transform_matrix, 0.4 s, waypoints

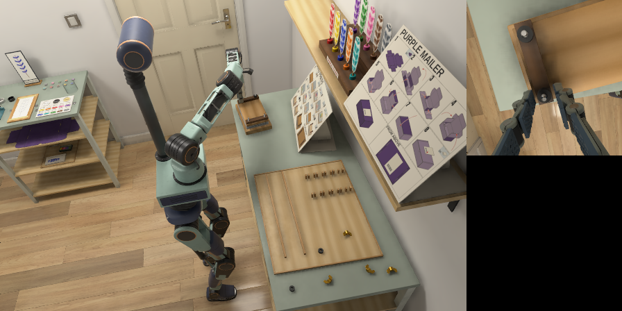R 331 595 98, 3 0 -100, 8 -100 0, 32. Base. Camera 222 -1045 1399, 0 68 -73, 98 -14 -12
matrix: 0.996 0.081 0.030 0.331 0.081 -0.997 -0.002 0.595 0.030 0.005 -1.000 0.098; gripper: 0.032
base: 0.000 0.000 0.000

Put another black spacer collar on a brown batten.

matrix: 0.948 -0.316 0.034 0.333 -0.316 -0.949 0.001 0.525 0.032 -0.012 -0.999 0.138
